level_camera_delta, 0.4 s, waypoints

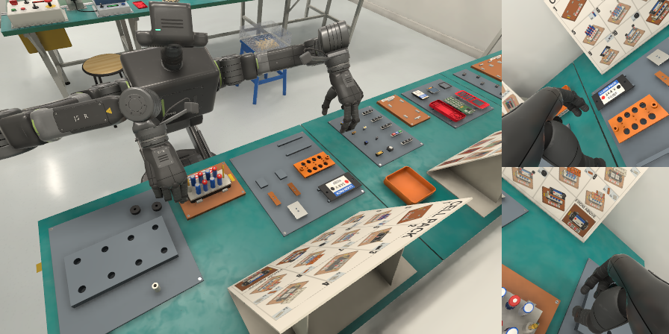R -148 538 380, -1 100 -2, 51 -1 -86, 10, tips 15 29 124, 15 64 126, 6 43 75, -10 40 65, -21 39 59. L 273 493 631, 0 100 0, -51 0 86, 73, tips 15 -3 124, 24 -91 125, 6 -91 125, -10 -41 66, -21 -39 60. Base. Camera 639, 4 75 66, 100 -5 0

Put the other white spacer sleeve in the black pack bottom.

R477531346501500499501t500500500i500501499m500500499r500500499l500500500 L500499500500500500501t500501500i500500500m500500500r500500499l500500500 B500500500
